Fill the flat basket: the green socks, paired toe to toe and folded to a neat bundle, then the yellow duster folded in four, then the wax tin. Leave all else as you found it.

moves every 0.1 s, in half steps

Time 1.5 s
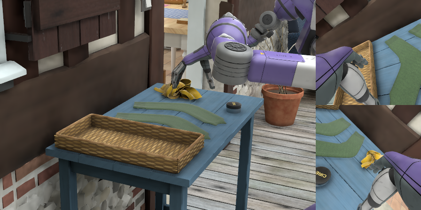C519 R585635752500600500401500514096t515488623i521606624m504606625r487607622e663541731 L533623654500600500599500486096t515512623i521394624m504394625r487393622e551585576

hold
R500494500e494490497 L500494500e500512503
R500480500e490472493 L500480500e500524508
R500464500e487454490 L500464500e501524513
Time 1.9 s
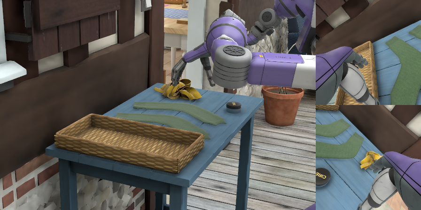C519 R585632752500600500401500514096t515488623i521606624m504606625r487607622e662538730 L533619654500600500599500486096t515512623i521394624m504394625r487393622e551587577

R500454500e487444487 L500452500e506514517
R500450500e489444486 L500448500500500503500e507506518
R500452500e491448489 L500454500e507500516
R500458500e491452494 L500460500500500500500e509494514
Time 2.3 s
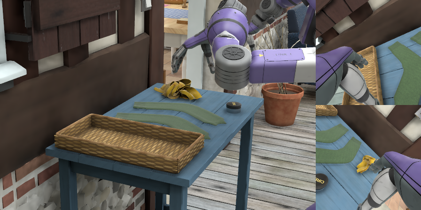C519 R585621752500600500401500514096t515488623i521606624m504606625r487607622e660526727 L533609654499600500599501486096t515512623i521394624m504394625r487393622e553589580

R500462500e491454497 L500462500e510494515
R500464500e489454497 L500464500e513498518
R500472500e486458503 L500474500e514506517
Re484472504 L500490500499500499500e514518517
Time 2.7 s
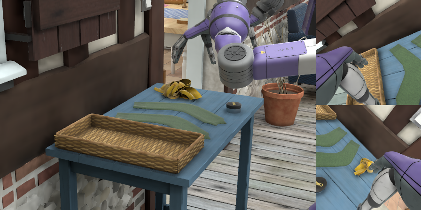C519 R585614751500600500401500514096t515488623i521606624m504606625r487607622e657516727 L533602654499600500599501486096t515512623i521394624m504394625r487393622e555588583

Le509518511
L500504500
hold
hold
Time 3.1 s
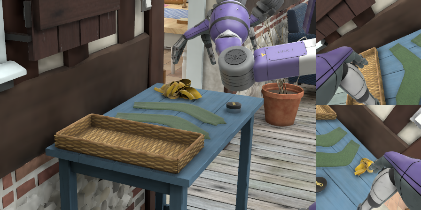C519 R585615751500600500401500514096t515488623i521606624m504606625r487607622e656515727 L533602654500600500599500486096t515512623i521394624m504394625r487393622e556591585

hold
B505497492
B516491477
B529484460
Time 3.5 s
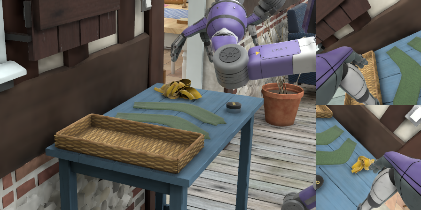C519 R587614757500600500402500519096t515488623i521606624m504606625r487607622e657515729 L531602662500600500598500481096t515512623i521394624m504394625r487393622e553591590

B538479447
R495504506 B543475440
B542475441
B538478446
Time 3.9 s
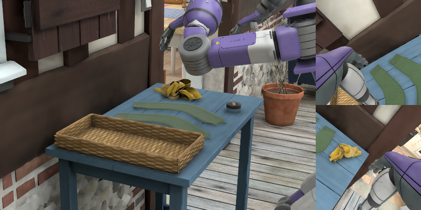C519 R595615782500600500407500536096t515488623i521606624m504606625r487607622e659515741 L523602699500600500593500464096t515512623i521394624m504394625r487393622e532591622

B528484460
B516491476
hold
hold
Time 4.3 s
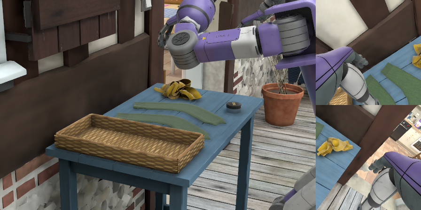C519 R599615790500600500409500542096t515488623i521606624m504606625r487607622e661515746 L522602711500600499591500459096t515512623i521394624m504394625r487393622e525591638

hold
hold
hold
hold
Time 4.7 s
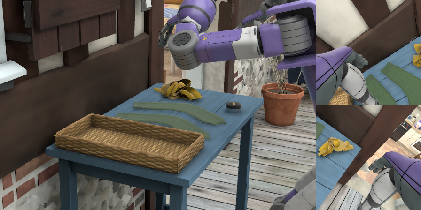C519 R599615789500600500409500541096t515488623i521606624m504606625r487607622e661515746 L522602710500600500591500459096t515512623i521394624m504394625r487393622e525591637

hold
E501500
E516501
E545502
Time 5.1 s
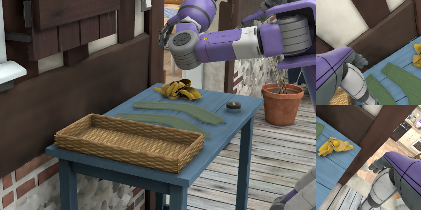C519 R599615789500600500409500541096t515488623i521606624m504606625r487607622e661515746 L522602710500600500591500459096t515512623i521394624m504394625r487393622e525591637

E579504
E605506
E612506
E600506
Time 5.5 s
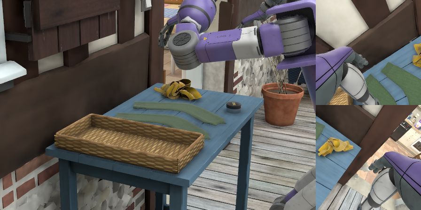C519 R599615789500600500409500541096t515488623i521606624m504606625r487607622e661515746 L522602710500600500591500459096t515512623i521394624m504394625r487393622e525591637

E571504
hold
hold
hold
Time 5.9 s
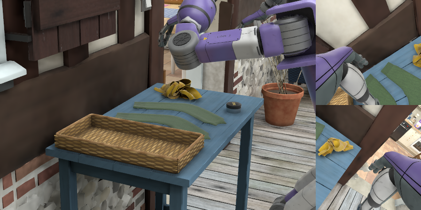C519 R599615789500600500409500541096t515488623i521606624m504606625r487607622e661515746 L522602710500600500591500459096t515512623i521394624m504394625r487393622e525591637

hold
hold
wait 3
Re488494499
Re480490496
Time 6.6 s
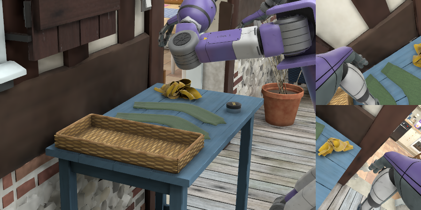C519 R599615789500600500409500541096t515488623i521606624m504606625r487607622e660514746 L522602710500600500591500459096t515512623i521394624m504394625r487393622e525591637

Re480490496
Re480490496
Re477490497
Re474488496
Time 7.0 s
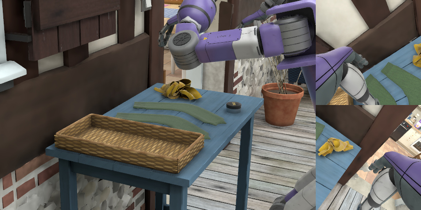C519 R599615789500600500409500541096t515488623i521606624m504606625r487607622e655512745 L522602710500600500591500459096t515512623i521394624m504394625r487393622e525591637

R498502496t500504501i500496501m500496500r500496500 L502504499t500496501i500504501m500504500r500504500
R492510486500498500500t500510501i500490501m500490500r500490500 L503508497500502500500t500490501i500510501m500510500r500510500e496500491
R483520473500496500500t500510501i500488501m500488500r500488500 L508514494500506500500t500490501i500512501m500512500r500512500e493498484
R473530455500494500500t500512500i500488500m500488500r500488500 L514524492500510500500t500488500i500512500m500512500r500512500e490496474
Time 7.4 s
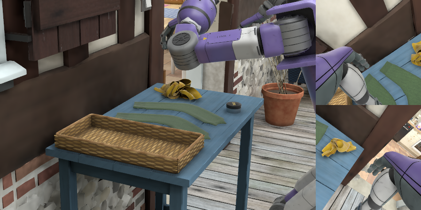C519 R597618785500600500408500540082t515498624i521594626m504595625r488596622e655513746 L524605710500600500590500456082t515502624i521406626m504405625r488404622e524590635

R465538443501492502500t500512500i500489500m500488500r500488500 L517532488500514500500t500488500i500511500m500512500r500512500e490496467
R461544434501492502500t500512500i500489500m500488500r500488500 L518538487500514500500t500488500i500511500m500512500r500512500e490498463
R461546432500490500500t500513500i500489500m500488500r500488500 L521538488500514500500t500487500i500511500m500512500r500512500e491498465
R458548431500490500500t500512500i500489500m500488500r500488500e528584557 L521538488502516499500t500488500i500512500m500512500r500512500e493500466
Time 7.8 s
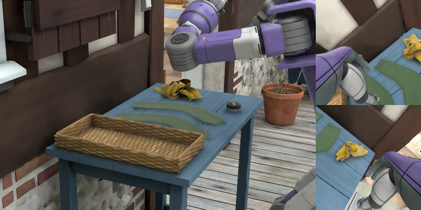C519 R589626772500600500406500534056t515511624i521582626m504582625r488582622e663525755 L528612707499600500585501448056t515489624i521418626m504418625r488418622e522590628

R459546433501492502500t500510500i500488500m500488500r500488500 L518538487502516499500t500490500i500512500m500512500r500512500e497512469
R458546431501490502500t500509500i500494500m500495500r500495500 L520540486500516500500t500491500i500505500m500505500r500505500e501520473
R457546434500490500500t500502500i500495500m500495500r500495500 L520538486500514500500t500498500i500505500m500505500r500505500
R454544437500490500500t500503500 L518536487500514500500t500497500
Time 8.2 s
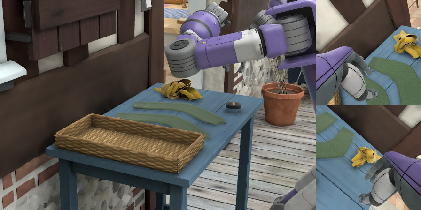C519 R580636758499600501404499527035t515522624i521571626m504572625r488572622e664546767 L532620704499600501578501438035t515478625i521428626m504428625r488428622e522593622

R449536446499492503500t500501500i500497500m500499500 L517534488500514500500m500501500
R448524462t500508499i500495499m500498499 L516528491500510500500t500492499i500505499m500502500
R451514478500496500500t500501500i500499500m500499500e500692500 L512522492501508502500t500499500i500500499m500501500
R446512483500496500500i500501500e478678486 L510520493500508500500i500499500
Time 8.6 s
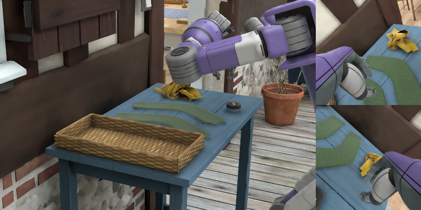C519 R568642749499600500403499523028t515526624i521567625m504569625r488570622e663582772 L535627702498600501572502431028t515474624i521433625m504431625r488430622e523597618

R425508479501494502500t500498500e436652481 L512522492502510499500t500502500
R409508478501492502500 L512526492502510499500
R402508478500492500500 L513530490500510500500
R401506479500494500500 L516528491500510500500
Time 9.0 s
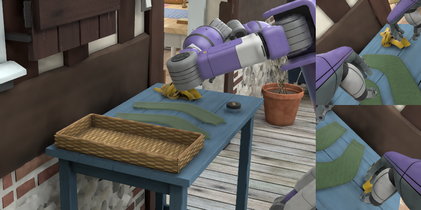C519 R548644744499600500402499517030t515524624i521569625m504569625r488570622e644610767 L538633700499600502567502426030t515475624i521431625m504431625r488430622e524601614

R403506480501494502500 L516526491500512500500e510522482
R403506480501494502500 L513528490500512500500e509522481
R401506479501494502500 L514528492503510501500
R404508482501494502500 L514528492500510500500
